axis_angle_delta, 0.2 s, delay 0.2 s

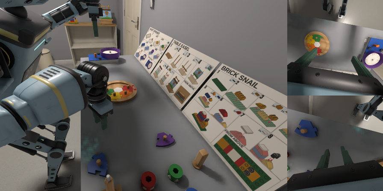R 411 -376 79, 0 0 -100, -50 87 0, 36. L 431 86 314, 0 0 -100, 0 100 0, 110. Base. Camera 435 -776 488, 27 77 -58, 96 -29 7

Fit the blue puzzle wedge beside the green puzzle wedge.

right position: -1.5 -9.8 -0.5; rotation: -0.02 0.00 -1.00 22.4
left position: 0.0 0.0 0.0
base: 0.0 0.0 0.0
